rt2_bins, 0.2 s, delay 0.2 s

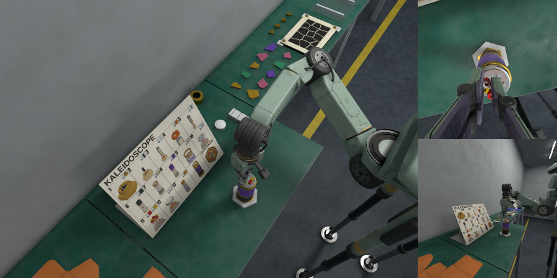R 541 237 181, 0 0 -100, -26 -96 0, 9. Base. Camera 357 626 1088, 34 -40 -85, -80 -61 -3

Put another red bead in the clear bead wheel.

0 128 128 128 128 128 128 238 128 128 128
